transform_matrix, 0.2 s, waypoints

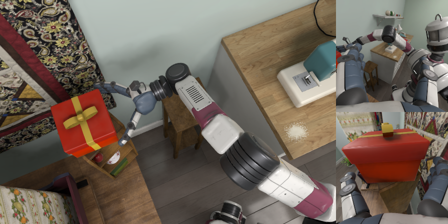R 729 -243 491, 67 71 -19, 73 -69 0, 126, tips 0 -92 134, 23 91 136, 0 91 136, -23 91 136. L 430 103 707, -32 -94 -11, -95 32 3, 126, tips 0 76 145, 23 -74 147, 0 -74 147, -23 -74 147. Camera 464 -55 1278, 13 -31 -94, -92 -38 0
right matrix: 0.131 0.726 0.675 0.729 0.141 -0.687 0.713 -0.243 0.981 0.002 -0.192 0.491; gripper: 0.126; thumb: 0.000 -0.092 0.134; index: 0.023 0.091 0.136; middle: 0.000 0.091 0.136; ring: -0.023 0.091 0.136
left matrix: -0.008 -0.948 -0.317 0.430 -0.118 0.316 -0.941 0.103 0.993 0.030 -0.115 0.707; gripper: 0.126; thumb: 0.000 0.076 0.145; index: 0.023 -0.074 0.147; middle: 0.000 -0.074 0.147; ring: -0.023 -0.074 0.147

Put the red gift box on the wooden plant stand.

right matrix: 0.130 0.725 0.676 0.734 0.141 -0.688 0.711 -0.237 0.981 0.003 -0.192 0.490; thumb: 0.000 -0.093 0.134
left matrix: -0.008 -0.948 -0.317 0.430 -0.118 0.316 -0.941 0.103 0.993 0.030 -0.114 0.707
